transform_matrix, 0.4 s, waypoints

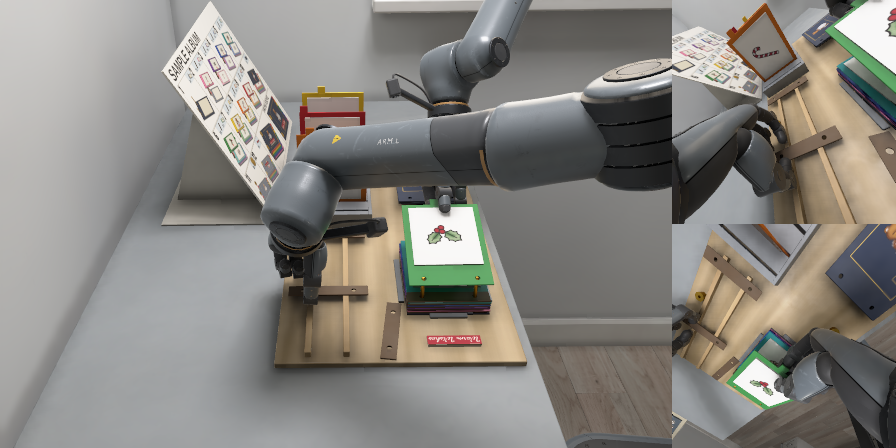R 496 -22 93, -11 95 -28, 6 -27 -96, 0, tips 17 39 123, 24 54 124, 6 54 124, -13 42 57. L 679 92 23, 0 0 -100, -30 96 0, 11, tips 18 -27 108, 26 -65 109, 6 -44 75, -13 -40 67. Base. Camera 551 816 582, 10 -84 -53, -99 -11 -1
right matrix: 0.992 0.058 -0.111 0.496 0.122 -0.271 0.955 -0.022 0.025 -0.961 -0.276 0.093; gripper: 0.000; thumb: 0.017 0.039 0.123; index: 0.024 0.054 0.124; middle: 0.006 0.054 0.124; ring: -0.013 0.042 0.057
left matrix: -0.955 -0.295 -0.004 0.679 -0.295 0.955 0.000 0.092 0.004 0.001 -1.000 0.023; gripper: 0.011; thumb: 0.018 -0.027 0.108; index: 0.026 -0.065 0.109; middle: 0.006 -0.044 0.075; ring: -0.013 -0.040 0.067
base: 0.000 0.000 0.000

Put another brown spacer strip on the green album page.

right matrix: 0.992 0.058 -0.111 0.495 0.122 -0.271 0.955 -0.023 0.025 -0.961 -0.276 0.090; thumb: 0.019 0.055 0.117; index: 0.023 0.046 0.121; middle: 0.006 0.046 0.120
left thumb: 0.017 -0.027 0.108; middle: 0.006 -0.044 0.074; ring: -0.013 -0.041 0.066
